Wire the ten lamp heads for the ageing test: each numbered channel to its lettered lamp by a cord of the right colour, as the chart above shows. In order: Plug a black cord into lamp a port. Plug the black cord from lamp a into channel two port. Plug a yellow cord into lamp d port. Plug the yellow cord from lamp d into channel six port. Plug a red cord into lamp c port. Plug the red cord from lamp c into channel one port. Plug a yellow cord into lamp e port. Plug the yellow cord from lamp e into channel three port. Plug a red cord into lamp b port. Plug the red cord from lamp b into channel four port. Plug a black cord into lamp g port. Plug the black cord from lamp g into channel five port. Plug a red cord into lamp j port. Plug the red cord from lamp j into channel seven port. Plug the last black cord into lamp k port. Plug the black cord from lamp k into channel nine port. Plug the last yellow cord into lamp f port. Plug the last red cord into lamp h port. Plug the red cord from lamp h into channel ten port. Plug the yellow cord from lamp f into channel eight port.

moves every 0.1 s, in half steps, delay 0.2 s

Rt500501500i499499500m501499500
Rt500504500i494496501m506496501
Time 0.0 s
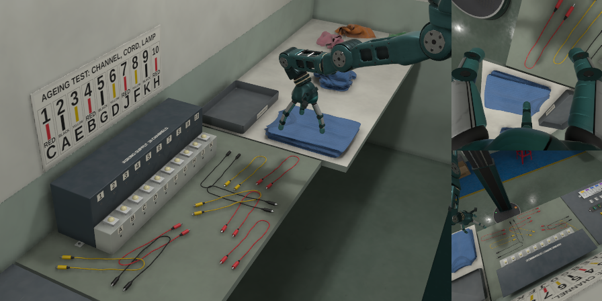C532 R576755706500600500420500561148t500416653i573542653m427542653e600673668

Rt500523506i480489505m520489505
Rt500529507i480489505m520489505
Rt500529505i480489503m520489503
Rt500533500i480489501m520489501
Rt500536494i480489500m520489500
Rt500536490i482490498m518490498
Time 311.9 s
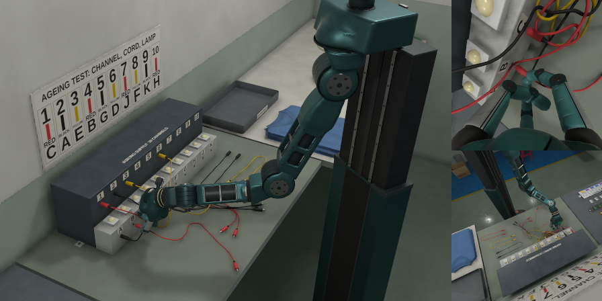C532 R442792602463591521579542456013t500529605i507504650m494504650e542732583

Rt500500499
hold
R496500502
hold
hold
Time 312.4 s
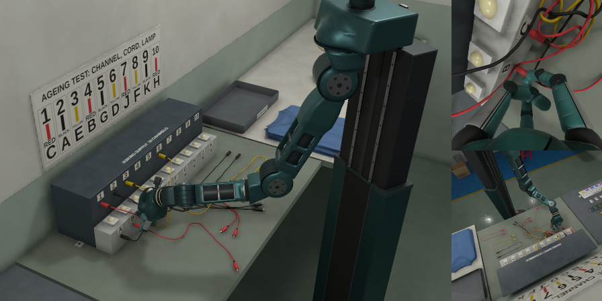C532 R442792602463591521579542456013t500529604i507504650m493504650e541731583

R499498502506500509500
R502498501511500518500
R504500501514500525500
R506500499514500528500
R504500498516500529500
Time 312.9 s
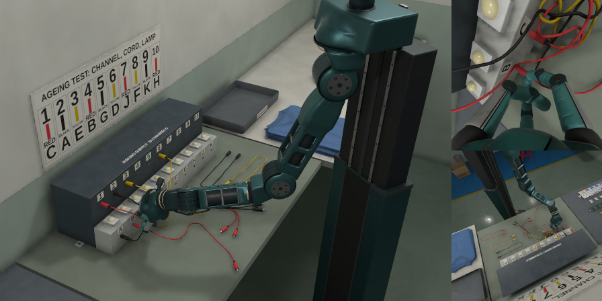C532 R442792603456586525576550458013t500529604i507504650m493504650e543732583

R505502496517500528500
R505502496515500526500
R504500495514500525500
R494498501508500519500
R486496505
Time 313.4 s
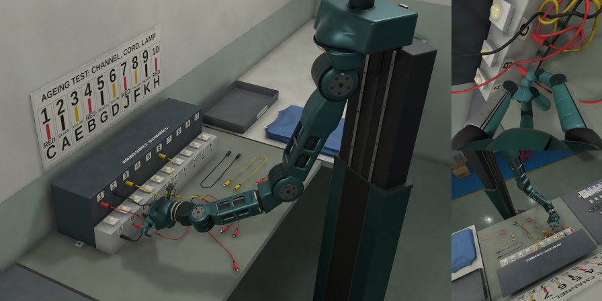C532 R443793602436568536560573467013t500529604i507504650m493504650e548734581

R480496510t500500501
R476496512502500501500t500501502
hold
R484496511
R498500503t500500501
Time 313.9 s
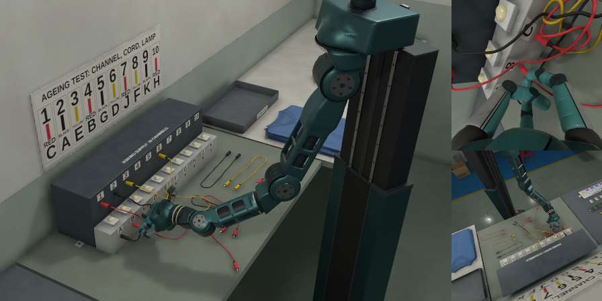C532 R441792603434565537557576469014t500529605i507504651m493504650e545733581

R506498499
R507498498
hold
hold
hold
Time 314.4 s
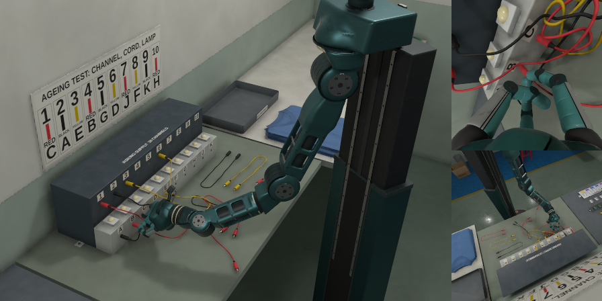C532 R441792603434565537557576468014t500530607i507504651m493504650e545733581

R504500498t500500499i508505499m492505499
hold
Rt500500501
Rt500500501i508504502m492505502
Ri503502502m497502502
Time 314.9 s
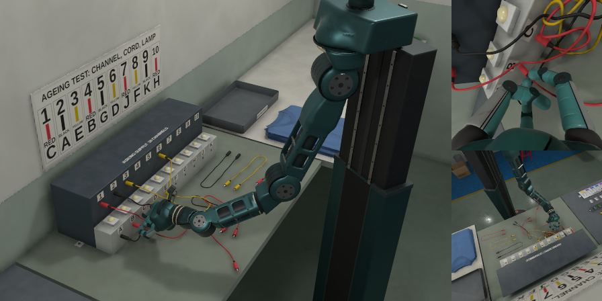C532 R442792603434565537557576469024t500530606i514508649m487508649e546733581

Rt500500498i501500503m499501503
Rt500499497
Rm501499501
Ri499499500
hold
Rt500501501
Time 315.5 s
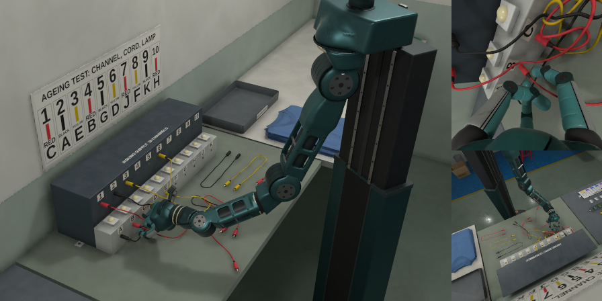C532 R442792603434565537557576469027t500529604i516509653m485509652e546733581

Rt500501502
R500496500t500501502
R503480500
R507460498500498500500t500500501
R514448498497486498500
R523446500495474496500
R528452503498460496500
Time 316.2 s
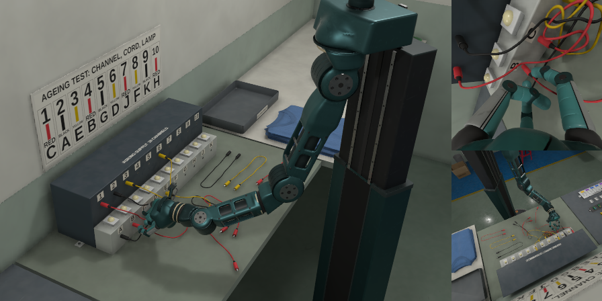C532 R442788602434565537557576469028t500530606i516509653m485509652e549734581

R530460503499452494500
R530470503502448494500
R530472500503446492500
R530474500506444492500
R533476500508444493500
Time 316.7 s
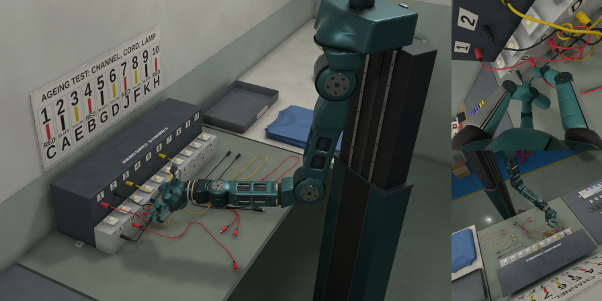C532 R449778602429569512568572489027t500530607i516509653m485509652e566737584

R531476498509442494500
R530478500510440493500
R527478500513434492500
R527478500513430492500
R527478500512426491500
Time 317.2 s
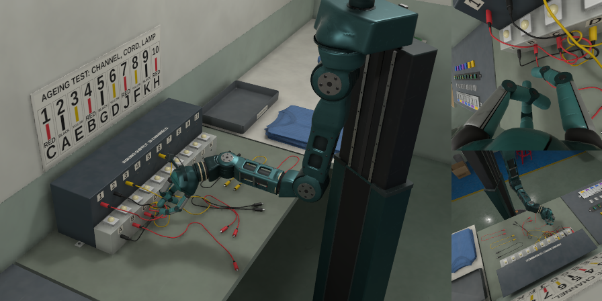C532 R457771601434573483568567529027t500530607i516509653m485509652e566737587

R526478499508424489500
R522480501504424485500
R516482502500428483500
R512486501496444482500
R506490499493462482500
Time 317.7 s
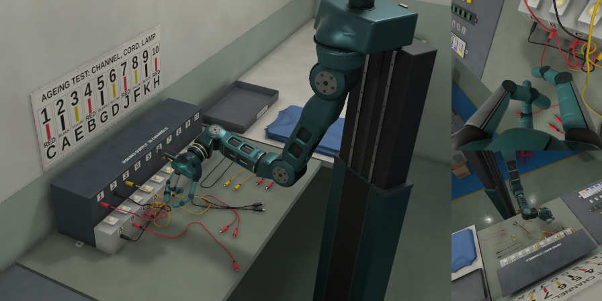C532 R465766601460580456539559571027t500530607i516509653m485509652e549732600

R504494498494480488500
R501496498
hold
hold
R499500502 B499500502
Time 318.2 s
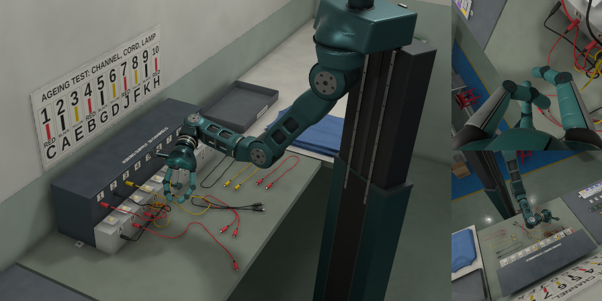C532 R467764601484581444523558578027t500530607i516509653m485509652e535725609

B494500509
B483500522
R503498500 B470499539
R507496500 B458498554
B449497565
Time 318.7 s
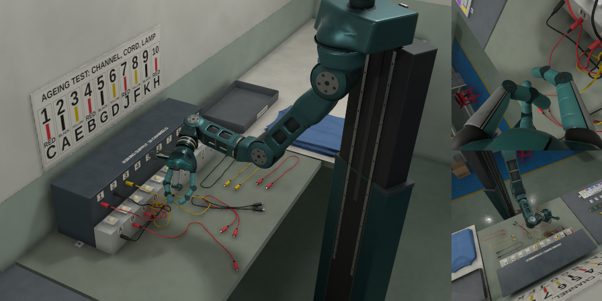C532 R470765598486582444520558579027t500530607i516509653m485509652e540724609

R506498499 B443496571
B441496574
B442496573
B446497567
R497500500 B453497559
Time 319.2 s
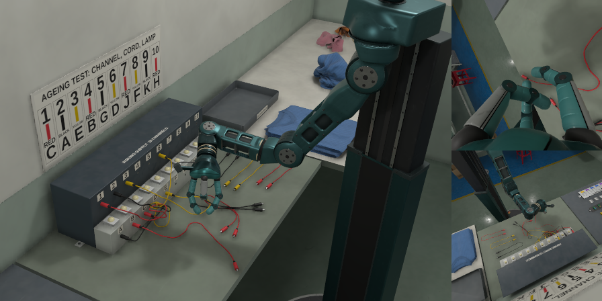C532 R493764586498581442503558581027t500530607i516509653m485509652e556725612

B463498547
R497500500 B475499532
B488499514
R494504498
hold
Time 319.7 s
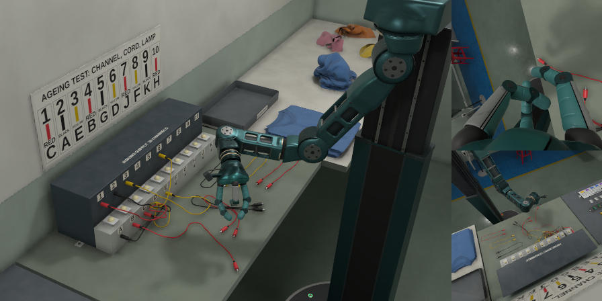C532 R514764581509581442487558580027t500530607i516509653m485509652e571725617

hold
hold
hold
hold
hold
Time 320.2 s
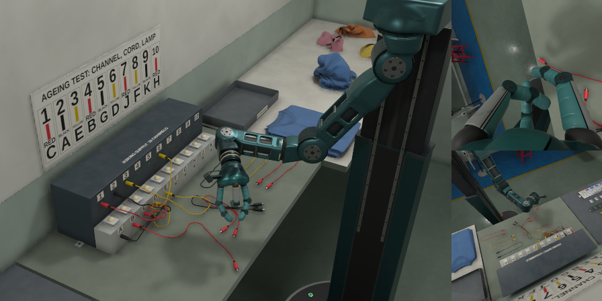C532 R514764580510581443487558580027t500530607i516509653m485509652e571724618

hold
R498504499 B500500500
R500512500e500512500
R502528501e500530500
R502544501e500544500
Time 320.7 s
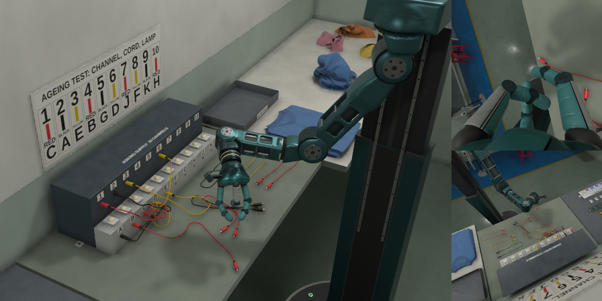C532 R514764580510581443487558580027t500530607i516509653m485509652e571724618

R500554500e500546500
R498552499e500544500
R500548500e500544500
R500544500e500544500
R500542500e500544500
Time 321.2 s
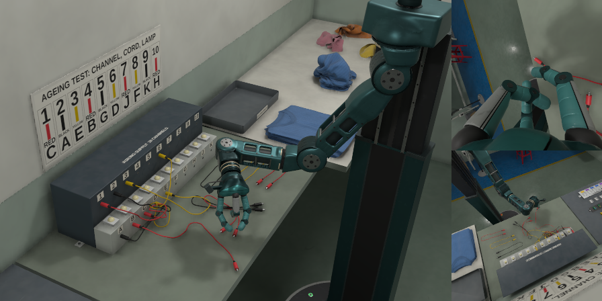C532 R514776580510581443487558580027t500530607i516509653m485509652e571736618

R500540500e500544500
R500532500e500544500
Re501530498
hold
hold
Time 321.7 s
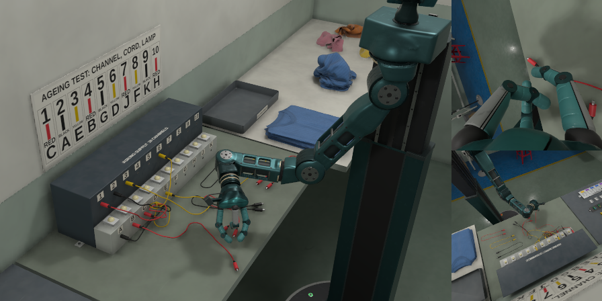C532 R514786580510581443487558580027t500530607i516509653m485509652e571745618

hold
hold
R497516498
R496530495
R498536496
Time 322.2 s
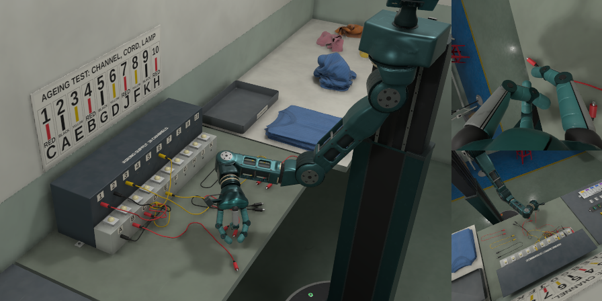C532 R514786581510581443487558580027t500530607i516509653m485509652e571747618

R498534499
R500524500
R500512500
hold
hold
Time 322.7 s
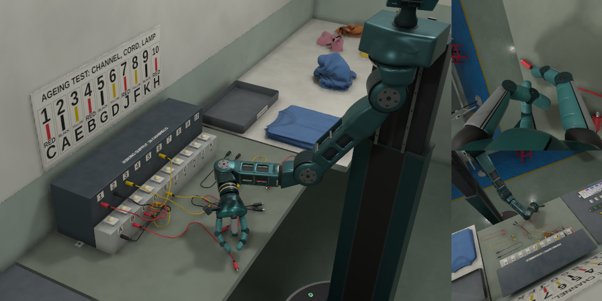C532 R513794580510581443487558580027t500530607i516509653m485509652e570746618

hold
Ri503502500m497502501
hold
hold
hold
hold
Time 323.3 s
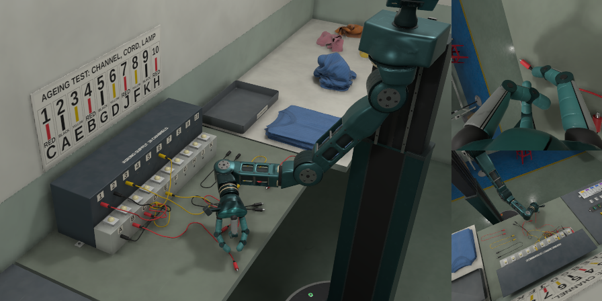C532 R513794580510581443487558580030t500530607i518510653m483510653e570746618

hold
hold
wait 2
R502512484500502500500
R503524470500504500500
R505534464500506500500
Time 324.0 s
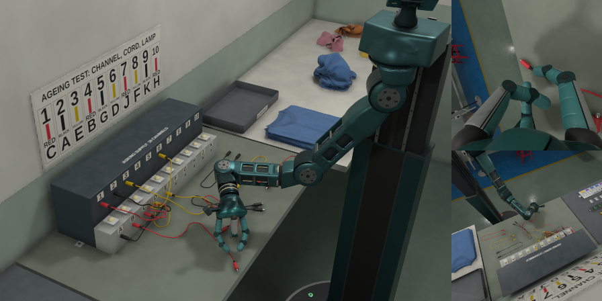C532 R513795579509581443487558580032t500530607i519511653m482510653e570746617

R503534470500506500500
R502528487
R498516506
R497506518
R497504518m498501500
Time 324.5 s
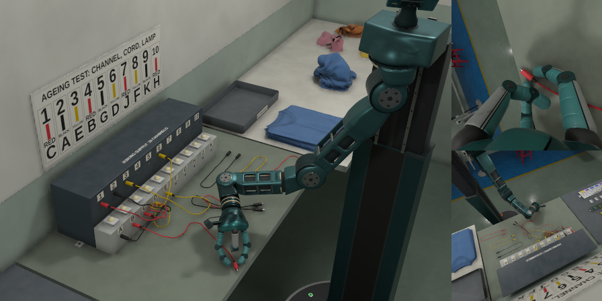C532 R514802573508581442490558581031t500530607i518511652m482510653e571747615

R500508507i502501501m496502500
R501510496i504502502m494503501
R502510494i505503503m493504502
Ri507504503m492504503
Ri509505504m492505504
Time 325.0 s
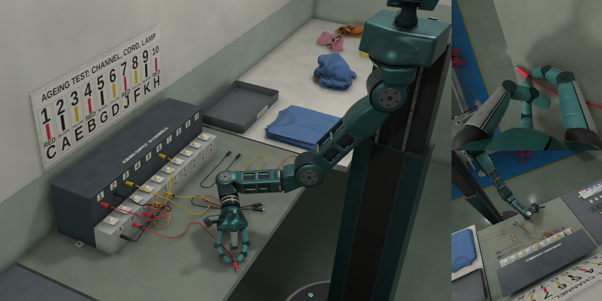C532 R513802575507581442490558581030t500530607i517510652m482510651e570746616

hold
Ri492495501m508495501
Ri486492494m513492495
hold
Ri491495494m508495496
Ri494497497
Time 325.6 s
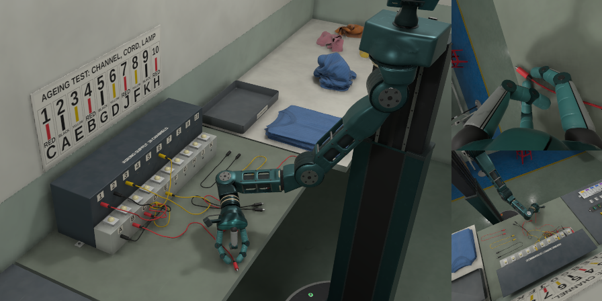C532 R514803575507581442490558581018t500530607i509505650m490506650e570746616

Rm505497499
Ri492496496m506497498
Rt500500498i491495496m507496498
Rt500499497
hold
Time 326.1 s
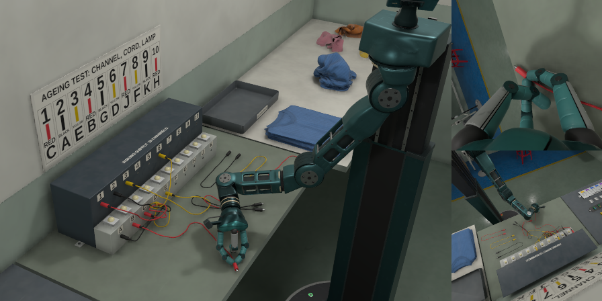C532 R514803575507581442490558581016t500530607i508504649m491505650e570746616

hold
hold
R501500498
R501498498
hold
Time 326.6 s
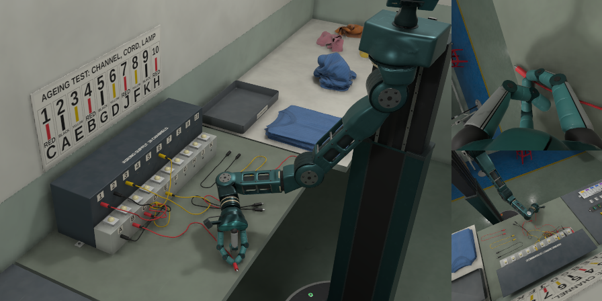C532 R514803575507581442490558581015t500529604i507504650m491505651e570746616

hold
Rt500501502m508495496
Rt500501500m509495496
Rt500500499i491495493m510494494
Ri486492490m515491490
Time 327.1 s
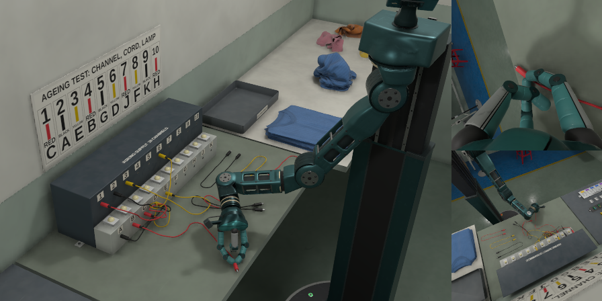C532 R514803575508581442490558581015t500529605i506503650m491505652e570746616

hold
Rt500500501m514492491
hold
Rt500500502m513493492
Rt500500502
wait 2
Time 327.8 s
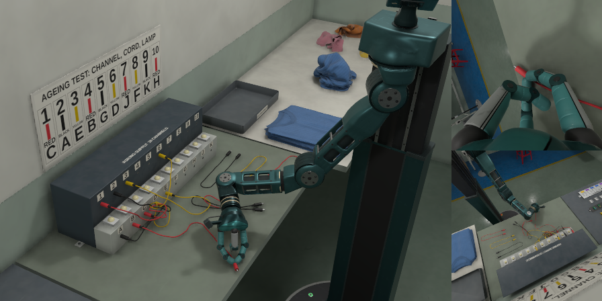C532 R514803575508581442490558581014t500529605i506503650m492505651e570746616

hold
hold
R500480500500502503500
R498462503498506509500
R494454511496516519500
R490456517492530527500
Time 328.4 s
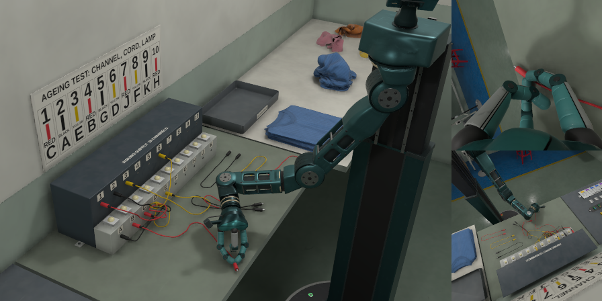C532 R514801575507581442490558581014t500529606i506503650m492505651e571747616

R481458528486544532500
R473460535482556534500
R466462542479562532500
R459462544477566530500
R453462549477566528500
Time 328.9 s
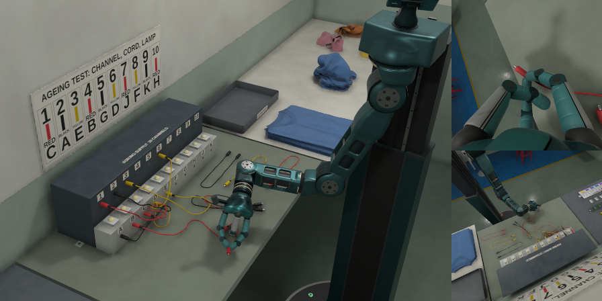C532 R509790580471574439500563577014t500529606i506503650m492505651e590756616

R447460553478568523500
R442456557477570520500
R437454557477570518500
R433456562476570512500
R429460564478570506500
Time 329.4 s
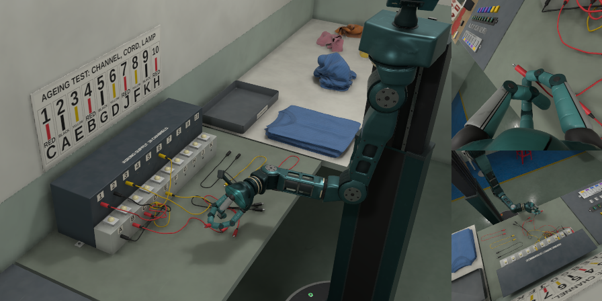C532 R495779593425552458524579556013t500529606i506504650m493504650e607759613

R425466566478568499500
R425472563479564492500
R436480552481554488500
R449484541485542486500
R456486535486534485500
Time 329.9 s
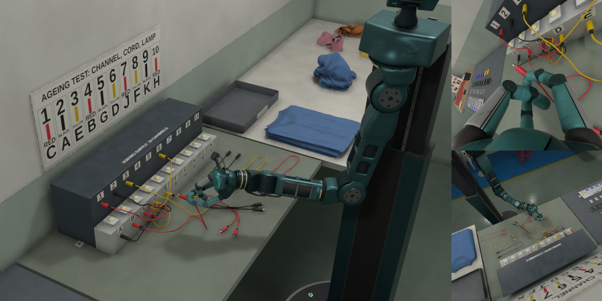C532 R475768613411546502546587515013t500529606i506504650m493504650e599758611

R454484538484536481500
R440482550480544473500
R424480561478548463500
R420482560479542459500
R427488553482532461500
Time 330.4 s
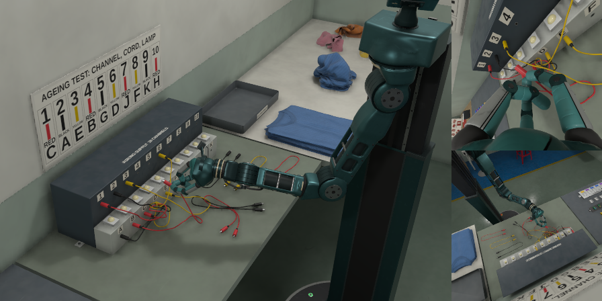C532 R464765623423560521559580487013t500529606i506504650m493504650e584754610

R444496541489520474500
R461498528495510486500
R482502514
R492498504
hold
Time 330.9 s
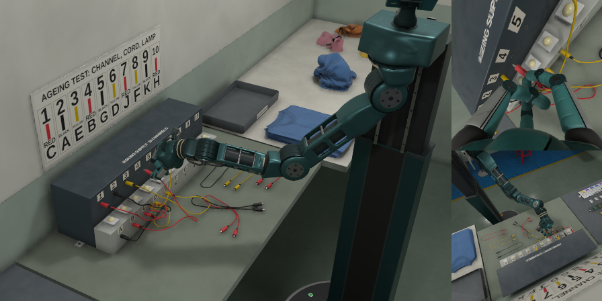C532 R447764636449581528572558461013t500529606i506504650m493504650e555734612

hold
hold
R496500502496500492500
R491500506492500484500
R484500508487500478500
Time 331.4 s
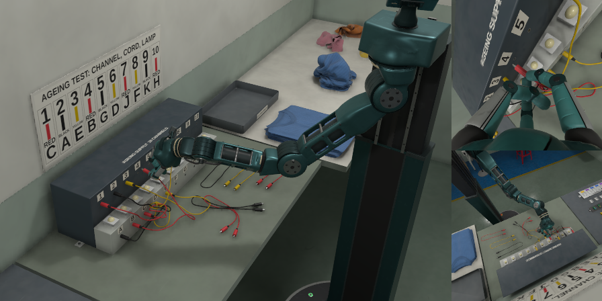C532 R447764636449581528571558461013t500529606i506504650m493504650e555734612

R484504508486500475500
R488510506490500483500
R495518504494500491500
R495516504
R491504506
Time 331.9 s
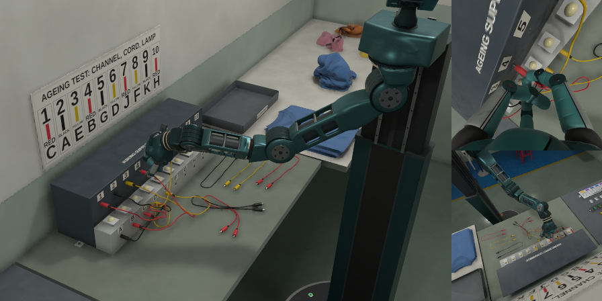C532 R444765637463591520580542457013t500529606i506504650m493504650e545722615

R488500506
R491500506
R492498504
hold
hold
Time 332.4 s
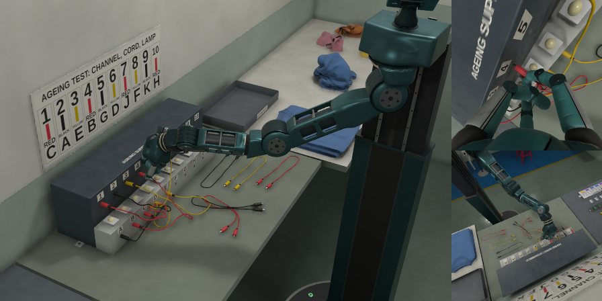C532 R442768638465592519581540456013t500529606i506504650m493504650e543718615

hold
R499500502508500513500
R502500501514500528500
R506502499521500538500
R507498498523500542500
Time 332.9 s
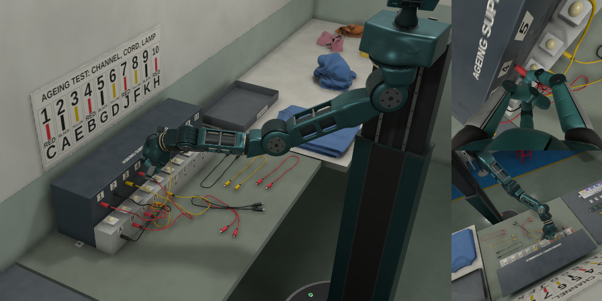C532 R442767638463590520579543457013t500529606i507504650m493504650e543719615

R505498496523500540500
R504500498517500533500
R497500500512498521500t500500498
R489500504506498512500t500500499
R482498507
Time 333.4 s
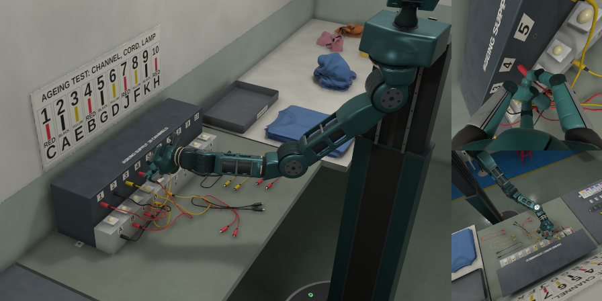C532 R443767638437569535561572467014t500529606i507504650m493504650e556735612

R479496512t500500501
Rt500500502
hold
R498498503
R506498499
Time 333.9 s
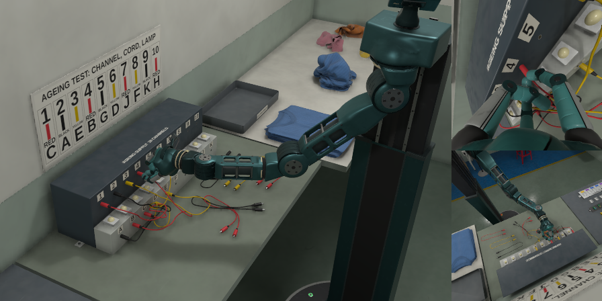C532 R441767639433565536558576469014t500529606i507504650m493504651e555734612

R507498498502500501500
hold
R504498498
hold
hold
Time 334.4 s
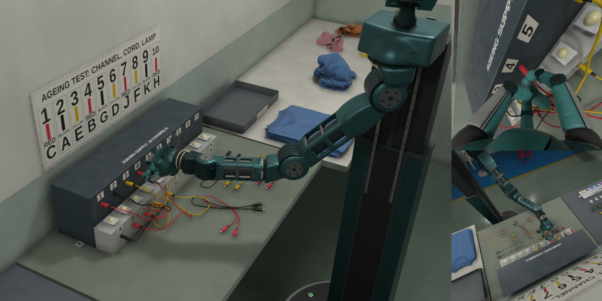C532 R442767639433565536557576470014t500529607i507504650m493504651e557736612

hold
hold
Ri499500498m499501499
Ri508505499m492505499
Rt500500497
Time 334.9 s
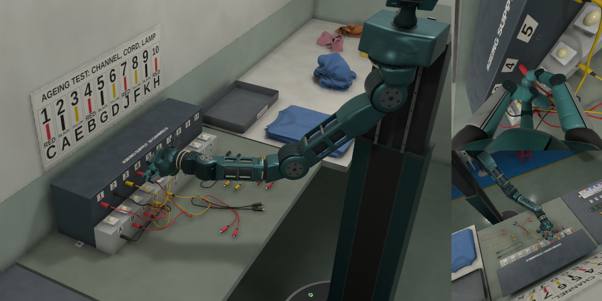C532 R442767639433565536557576470014t500529607i507504650m493504651e557736612

Ri508505499m492505499
Ri506503502m495503502
Ri502501503m498501503
Rt500500501m500500503
Ri499499502
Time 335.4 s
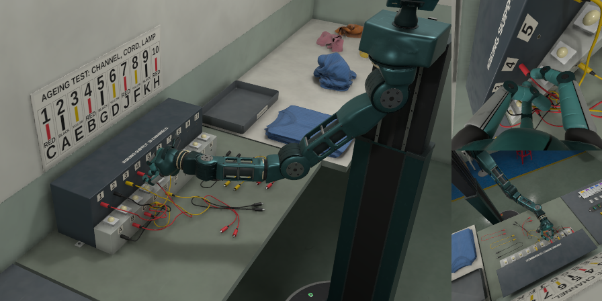C532 R442767638433565536557576470027t500529604i515509649m484509649e557736611

Rt500500502
hold
hold
R503478500502500501500
R507456498508500499500
R511448496526492495500
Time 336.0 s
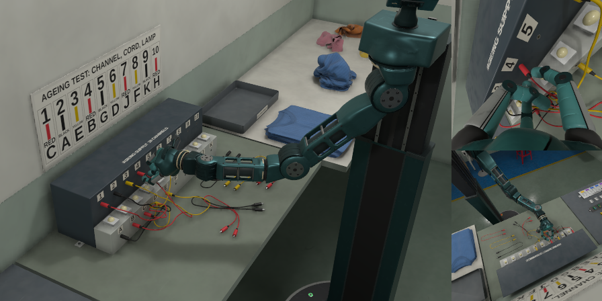C532 R442767638433565536557576470027t500529606i516509652m484509652e557736611

R514454495548486489500
R514466498565482487500
R513478500572482484500
R513488500573482483500
R513494500573482483500
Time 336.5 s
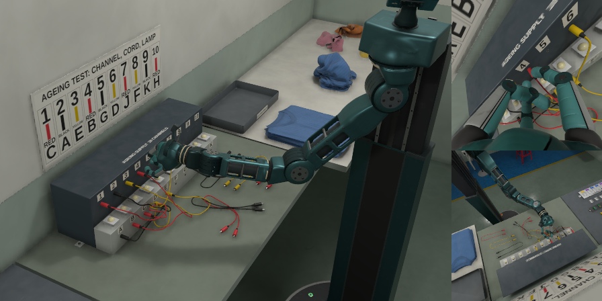C532 R445756638433556549563577498027t500529606i515509652m484509652e561739610

R512496501575482484500
R512498504575484484500
R514498505573484483500
R514500505570486483500
R511498506557488488500
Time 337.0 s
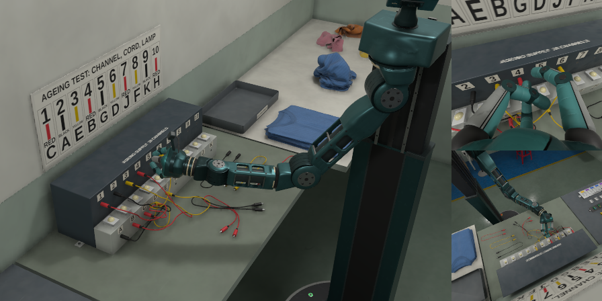C532 R448754639430524568570545556027t500529606i515509652m484509652e567745611

R509500504539492492500
R506500505530494493500
R506500505528494493500
R506498505532494494500
R510498507547492491500
